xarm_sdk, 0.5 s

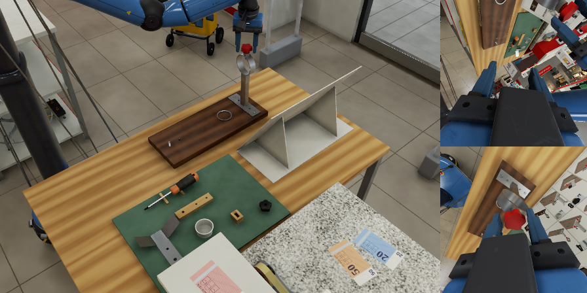R 690 -289 290, -1 0 -100, 90 -45 -1, 48. L 585 -146 340, -26 -73 -63, 35 -68 65, 62. Base. Camera 195 -1421 1073, 23 66 -72, 94 -34 -1
right.set_servo_cartesian([689.6, -289.5, 290.1, -179.4, 0.4, 63.5])
right.set_gripper_position(431)
left.set_servo_cartesian([585.2, -145.8, 340.4, 134.1, 25.7, 3.0])
left.set_gripper_position(559)
base.move(0.0, 0.0, 0.0)

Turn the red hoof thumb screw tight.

right.set_servo_cartesian([690.0, -289.6, 290.2, -179.6, 0.4, 57.6])
right.set_gripper_position(3)
left.set_servo_cartesian([585.1, -146.0, 340.6, 134.1, 25.6, 3.0])
base.move(-0.1, 0.0, 0.0)
